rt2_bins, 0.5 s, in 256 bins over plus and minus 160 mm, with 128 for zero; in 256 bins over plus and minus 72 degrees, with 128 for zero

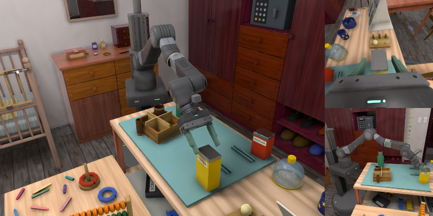R 941 131 946, 73 25 -64, 32 -95 0, 74. Camera 1601 -97 1468, -87 11 -47, 15 99 -4

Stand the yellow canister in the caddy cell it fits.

0 140 132 104 128 128 128 84
